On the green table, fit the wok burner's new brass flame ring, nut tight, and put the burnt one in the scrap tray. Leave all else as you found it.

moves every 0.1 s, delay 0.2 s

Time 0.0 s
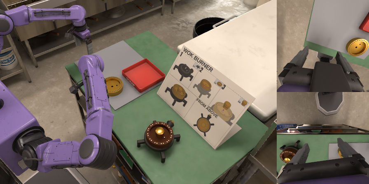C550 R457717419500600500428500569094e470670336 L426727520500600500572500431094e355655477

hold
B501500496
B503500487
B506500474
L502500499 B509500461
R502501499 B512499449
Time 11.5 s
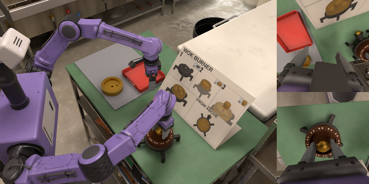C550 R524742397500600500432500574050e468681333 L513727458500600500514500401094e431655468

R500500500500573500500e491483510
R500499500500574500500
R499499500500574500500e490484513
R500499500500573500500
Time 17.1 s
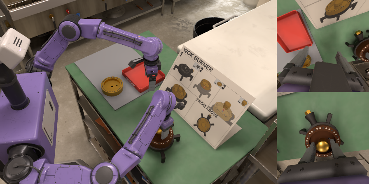C550 R523742397500600499550499414050e474706331 L513727458500600500514500401094e431656468

R500499500500574500500e497482499
R500500500500573500500
R500500500500573500500e496482500
R500499500500573500500
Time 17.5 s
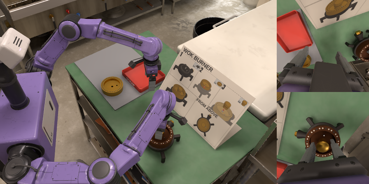C550 R523742397500600499474499403050e473698331 L513727458500600500514500401094e432655468

R499499500500574500500e496482502
R500499500500574500500
R499500500500573500500
R500499500500573500500e494481504
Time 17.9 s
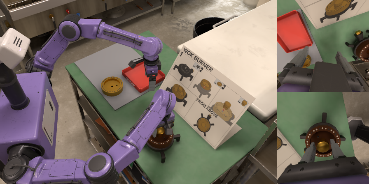C550 R523741397500600499404500471050e472691331 L513727458500600500514500401094e431655468

R500499500500573500500
R500499500501574500500e494483505
R500500500501574500500
R499500500500573500500e492482507
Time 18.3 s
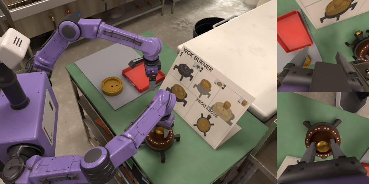C550 R523742397500600500412500547050e470684333 L513727458500600500514500401094e431655468

R500500500500573501500
R500500500500573500500e492483510
R500500500500574500500
R500500500500574500500
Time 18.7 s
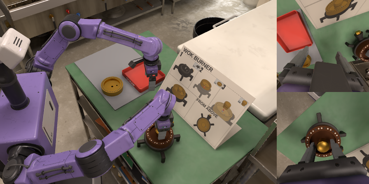C550 R523742397500600500493500600050e467678335 L513727458500600500514500401094e431656468

R500499500500574500500e490483514
R500499500500573500500
R500499500500573500500
R500500500500569500500e489487516
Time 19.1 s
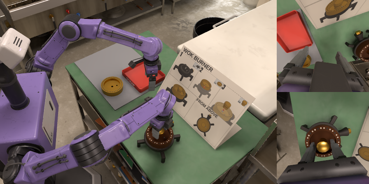C550 R524742397500600500574500567050e463671340 L513727458500600500514500401094e431655468

R500500500500549500500
hold
hold
hold
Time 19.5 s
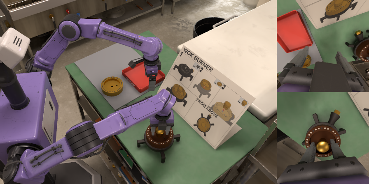C550 R523742397500600500600500500050e460667345 L513727458500600500514500401094e432655468

hold
R500500500500494500460
R499500500500486500460
R500500500500465500460
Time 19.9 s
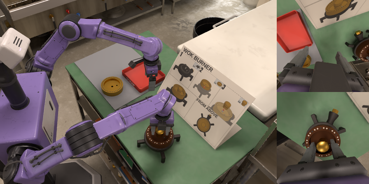C550 R524742397500600500600500497050e460667346 L513727458500600500514500401094e432655468

R500499500500446500490e509511485
R500499500500432499490
R500499500501428500490
R500499500501426500500e511517484
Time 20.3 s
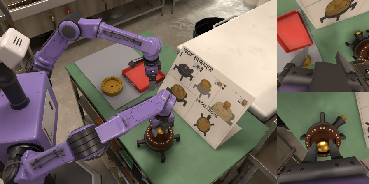C550 R523742397500600500591500542039e461668343 L513727458500600500514500401094e431655468

R500499500501426500500
R500499500501426500500e511520485
R500499500501427500500
R500499500501427500500e509520488
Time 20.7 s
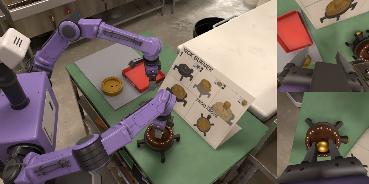C550 R523742397500600500524500597039e465674338 L513727458500600500514500401094e431655468

R500499500501427500500
R500499500501427500500e508520491
R500499500501426500500
R500499500501426500500e507521492
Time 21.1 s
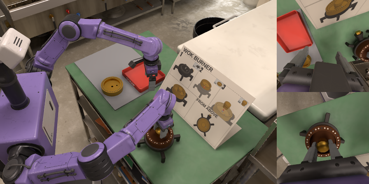C550 R523742397500600500439500579039e468681334 L513727458500600500514500401094e431655468

R500499499501426500500
R500499499500427500500e506521495
R500499499500427500500
R500499499500427500500e506521499
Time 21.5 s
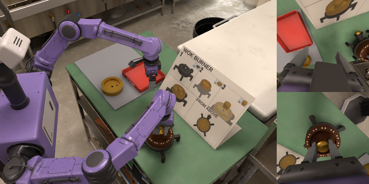C550 R523741397500600500401500513039e471687332 L513727458500600500514500401094e431655468

R500499499500426500500
R500499499500426500500e504519499
R500499499500426500500
R500499499500427500500e504522502
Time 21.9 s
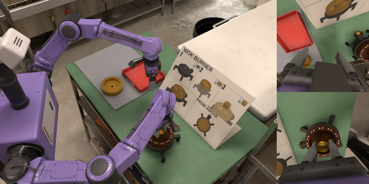C550 R523741397500600500437500423039e472694331 L513727459500600500514500401094e431656468

R500499499500427500500
R500499499500426499500
R500499499500426499500e502520503
R500499499500426499500
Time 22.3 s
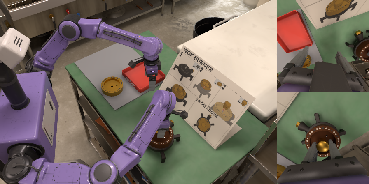C550 R523741397500600500510500400039e474702331 L513727459500600500514500401094e431655468

R500499499500426500500e502521506
R500499499500426500500
R500499499500431499500e500521507
R500499499500452499500
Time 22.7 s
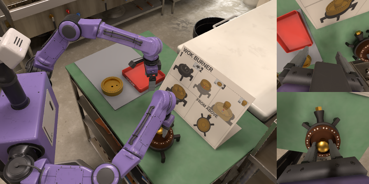C550 R523741397500600500590500456039e474708332 L513727459500600500514500401094e431656468

R500499499500475500500
hold
hold
hold
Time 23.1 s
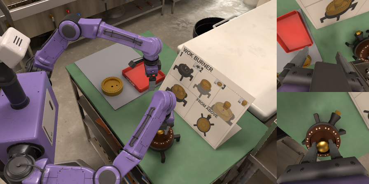C550 R523741397500600500600500507039e474714334 L513727459500600500514500401094e432655468

R500499499500506500511
R500499499500515500500
R500499500500534500500
R499500501500552500500e501487495
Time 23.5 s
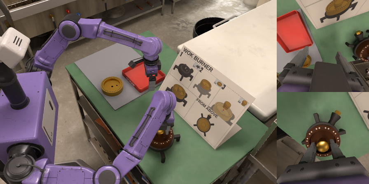C550 R524741396500600500600500506050e474714334 L513727459500600500514500401094e432655468

R499500501500565500500
R499500501500570500500
R500499500500570500500e498480494
R500500500500570500500
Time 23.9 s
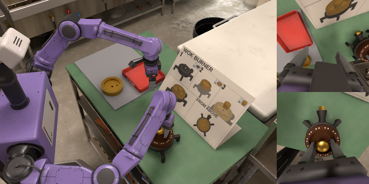C550 R523741396500600500584500446050e474709332 L513727458500600500514500401094e432655468

R500500500500570500500e498482498
R500499500500571500500
R500499500500571500500e497483498
R500499500500571500500
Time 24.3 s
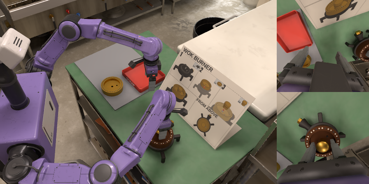C550 R523741397500600499514499401050e474702331 L513727458500600500514500401094e431656468

R500500500500570500500e497483501
R499500500500570500500
R500500500500570500500e496484501
R499499500500570500500
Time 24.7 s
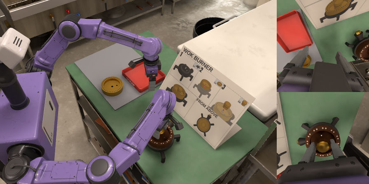C550 R524741397500600499434499425050e473695331 L513727458500600500514500401094e431655468

R500499500500570500500
R500499500500570500500e494481503
R500500500500571500500
R499500500501571500500e494483503
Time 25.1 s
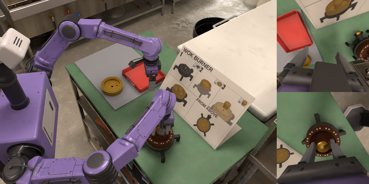C550 R523741397500600499400500490050e471689331 L513727458500600500514500401094e431655468

R500500500501571500500
R500499500501570500500e494484506
R500499500500570501500
R500500500500570501500
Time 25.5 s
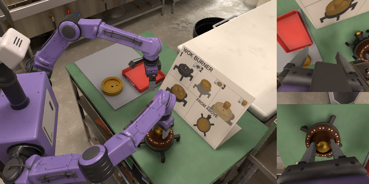C550 R523741397500600500436500577050e469682333 L513727458500600500514500401094e431656468

R500500500500570500500e492483510
R500500500500570500500
R499499500500570500500
R500500500500571500500e490484513
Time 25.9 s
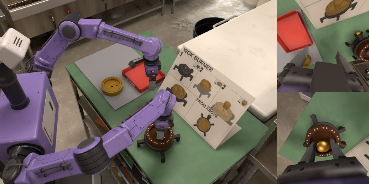C550 R524741397500600500517500599050e466676336 L513727458500600500514500401094e431656468

R500499500500571500500
R500500500500566500500
R500499500500546500500
R500500500500523500500
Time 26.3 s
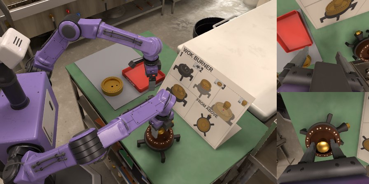C550 R523741397500600500586500551050e463670341 L513727458500600500514500401094e431655468

R500500500500507500500
hold
hold
R500500500500494500460e502503495
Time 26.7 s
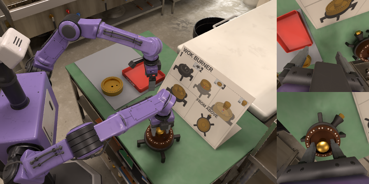C550 R524741397500600500597500523050e460667344 L513727458500600500514500401094e432655468

R500499500500485500460
R500500500500466500461
R500500500500447500500e508511487
R500500500500433500500
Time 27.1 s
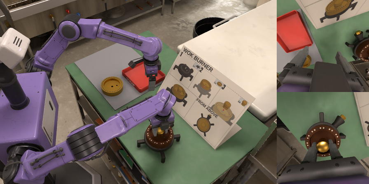C550 R523741397500600500596500529039e461668343 L513727458500600500514500401094e431655468

R500499500500429500500e511517484
R500499500501428500500
R500499500501428500500
R500499500500428500500e510520488
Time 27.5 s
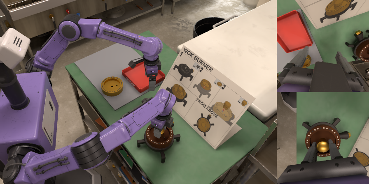C550 R523741397500600500543500590039e464672339 L513727458500600500514500401094e431655468

R500499500500428500500
R500499500500428500500
R500499500500428500500e507519492
R500499500500428500500
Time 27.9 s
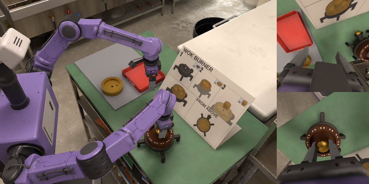C550 R523741397500600500458500591039e467679335 L513727458500600500514500401094e431655468

R500499499500428500500
R500499499500427500500e507520495
R500499499500427500500
R500499499500428500500
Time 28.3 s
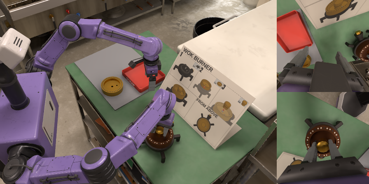C550 R523741397500600500403500525039e470685332 L513727458500600500514500401094e431656468

R500499499500428500500e505520498
R500499499500428500500
R500499499500428500500
R500499499500428500500e504520500
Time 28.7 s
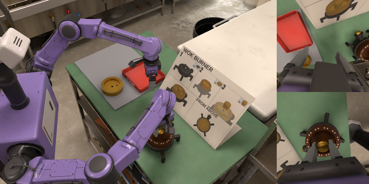C550 R523741397500600499419500441039e472692331 L513727459500600500514500401094e431655468

R500499499500428500500
R500499499500428500500e503521501
R500499499500428500500
R500499499500427500500e503521505
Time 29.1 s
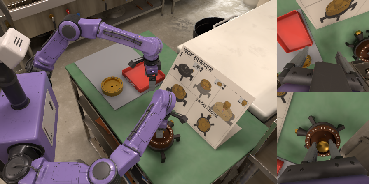C550 R523741397500600499494499400039e473699331 L513727459500600500514500401094e431655468

R500499499500427500500
R500498499500428500500
R500498499500428500500e501519506
R500496499501428500500
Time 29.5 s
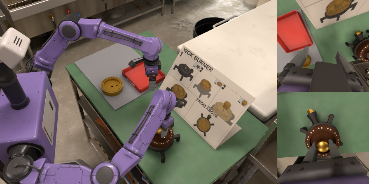C550 R523741397500600499574500433039e474706332 L513727459500600500514500401094e431655468

R500495499501431500500
R500495499501452500500
R500495500e500505506
R500498501500493500500
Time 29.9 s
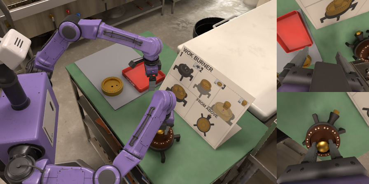C550 R523740397500600500599500511039e474713334 L513727459500600500514500401094e431656468

hold
hold
R499489500 L501502489500499500460
R500480497500501500500 L502503476500497500460
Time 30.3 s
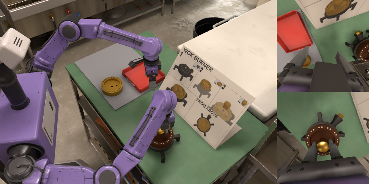C550 R524740397500600501597500523039e474714335 L513727458500600500514500401094e432656468

R505476484500504499500 L504506460500495500460
R511480468500507500500 L505508450500494500476
R516488454500510500500 L506510442500493500500
R519493446500511500500e497496471 L506511439500493500500
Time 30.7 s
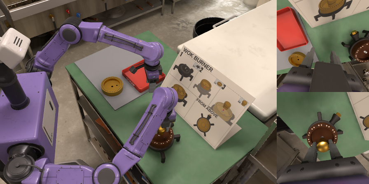C550 R525734394501600500598499521039e474710334 L514728450500600500518500402051e433656464

R520497444500512500500e496502472 L507510439500493499500
R520497444500512500500 L507511440500493499500
R519498444499512500500 L506511440499493499500e516522475
R520498443499512500500 L506513444499493500500e518527483
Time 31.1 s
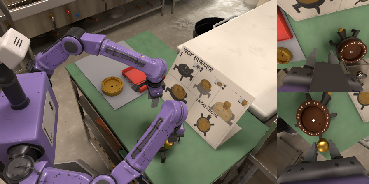C550 R531732375500600501600500507039e473708324 L517732428500600501527501404040e437660452

R520498444500513500500 L504517458499495500500e517525493
R519498446500512500500 L503521475e513519498
R516498454500510500500 L501517490e507511502
R512498465499508500500 Le503504502
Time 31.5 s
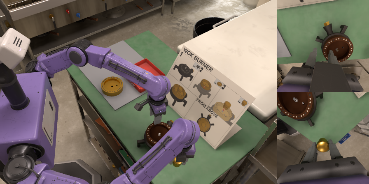C550 R538731355500600501600500492039e471708317 L519737410500600500534500406040e442669445

R507498479
hold
L500500500500499500500
hold
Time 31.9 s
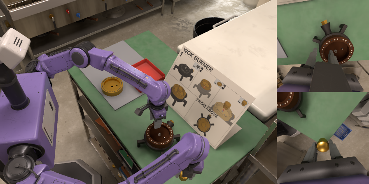C550 R542731344500600500599500483039e471708314 L519741409500600500534500406040e444672445

L500500500
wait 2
R499499501 L499499501
hold
R499499501
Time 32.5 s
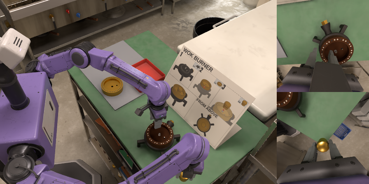C550 R542731343500600500599500483039e471708314 L519741409500600500535500406040e444672445

hold
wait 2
L499508500500500500492
L499515500
L499517501500501500500
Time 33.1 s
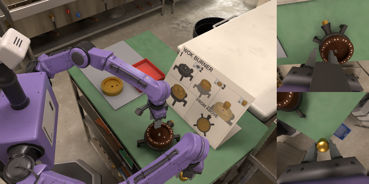C550 R542731344500600500599500483039e470708314 L519741409500600500535500406040e444671445

L500511501
L500505500
hold
hold
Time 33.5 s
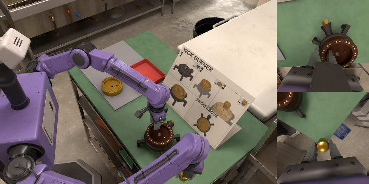C550 R542731344500600500599500483039e470708314 L519746409500600500534500406032e445672445

hold
L500500501500500499468
hold
hold
L499499500500500500500
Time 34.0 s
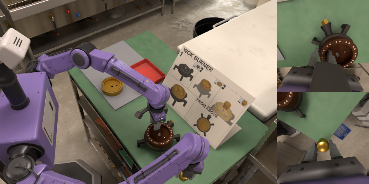C550 R542731344500600500599500483039e470708314 L519746409500600500534500406031e445673445

L499498500
L499489500
L499478502
L498468509
L496467521
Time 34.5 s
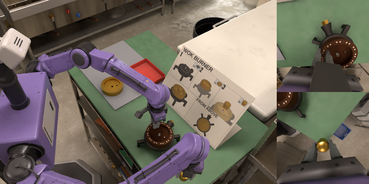C550 R543731344500600500599500483039e470708314 L519745409500600501534501406016e445672445

R497497501500500499500 L493475540
L491488555
L490498564
L490502567e487483544
